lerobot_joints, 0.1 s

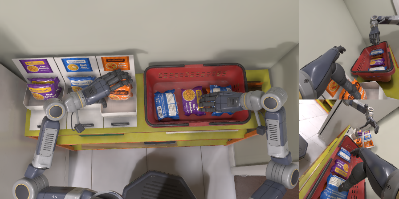R joints 30 76 -47 72 99 -99 -63, 521 -99 1014, 13 15 -98, -24 96 12, 96, tips 15 -19 120, 21 112 121, 4 112 122, -13 113 119, -29 110 98. L joints 86 78 -68 95 135 -59 -43, 482 280 1074, 32 -55 -77, -58 53 -62, 96, tips 15 33 110, 21 -126 110, 4 -127 112, -12 -127 108, -30 -122 87. Torso joints 494. Base. Camera 221 106 2061, 26 5 -96, 21 -98 0
{"right_j1.pos": 29.6, "right_j2.pos": 76.5, "right_j3.pos": -47.0, "right_j4.pos": 72.1, "right_j5.pos": 99.4, "right_j6.pos": -98.8, "right_j7.pos": -63.3, "right_grip.pos": 100, "right_thumb_x.pos": 14.9, "right_thumb_y.pos": -18.6, "right_thumb_z.pos": 119.9, "right_index_x.pos": 21.0, "right_index_y.pos": 112.2, "right_index_z.pos": 120.8, "right_middle_x.pos": 3.9, "right_middle_y.pos": 112.3, "right_middle_z.pos": 122.2, "right_ring_x.pos": -12.6, "right_ring_y.pos": 112.9, "right_ring_z.pos": 118.6, "right_little_x.pos": -28.5, "right_little_y.pos": 110.1, "right_little_z.pos": 98.4, "left_j1.pos": 85.7, "left_j2.pos": 78.2, "left_j3.pos": -68.2, "left_j4.pos": 94.5, "left_j5.pos": 134.9, "left_j6.pos": -58.5, "left_j7.pos": -43.4, "left_grip.pos": 100, "left_thumb_x.pos": 14.9, "left_thumb_y.pos": 32.9, "left_thumb_z.pos": 109.8, "left_index_x.pos": 21.1, "left_index_y.pos": -126.2, "left_index_z.pos": 110.3, "left_middle_x.pos": 4.4, "left_middle_y.pos": -126.6, "left_middle_z.pos": 111.8, "left_ring_x.pos": -12.3, "left_ring_y.pos": -126.8, "left_ring_z.pos": 108.0, "left_little_x.pos": -29.6, "left_little_y.pos": -122.0, "left_little_z.pos": 87.2, "t1.pos": 494.3, "forward.pos": 0.0, "left.pos": 0.0, "turn_left.pos": 0.0}

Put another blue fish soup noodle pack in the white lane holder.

{"right_j1.pos": 28.2, "right_j2.pos": 80.1, "right_j3.pos": -48.3, "right_j4.pos": 65.5, "right_j5.pos": 94.1, "right_j6.pos": -97.5, "right_j7.pos": -70.9, "right_grip.pos": 100, "right_thumb_x.pos": 15.0, "right_thumb_y.pos": -18.7, "right_thumb_z.pos": 119.8, "right_index_x.pos": 20.9, "right_index_y.pos": 112.1, "right_index_z.pos": 120.9, "right_middle_x.pos": 3.9, "right_middle_y.pos": 112.5, "right_middle_z.pos": 122.9, "right_ring_x.pos": -12.6, "right_ring_y.pos": 112.8, "right_ring_z.pos": 118.6, "right_little_x.pos": -28.6, "right_little_y.pos": 110.2, "right_little_z.pos": 98.3, "left_j1.pos": 84.8, "left_j2.pos": 77.1, "left_j3.pos": -68.7, "left_j4.pos": 93.2, "left_j5.pos": 137.8, "left_j6.pos": -58.9, "left_j7.pos": -37.8, "left_grip.pos": 100, "left_thumb_x.pos": 14.8, "left_thumb_y.pos": 32.9, "left_thumb_z.pos": 109.8, "left_index_x.pos": 21.1, "left_index_y.pos": -125.7, "left_index_z.pos": 110.8, "left_middle_x.pos": 4.4, "left_middle_y.pos": -126.8, "left_middle_z.pos": 111.8, "left_ring_x.pos": -12.2, "left_ring_y.pos": -126.9, "left_ring_z.pos": 107.9, "left_little_x.pos": -29.3, "left_little_y.pos": -121.5, "left_little_z.pos": 87.9, "t1.pos": 494.2, "forward.pos": 0.0, "left.pos": -0.1, "turn_left.pos": 0.0}
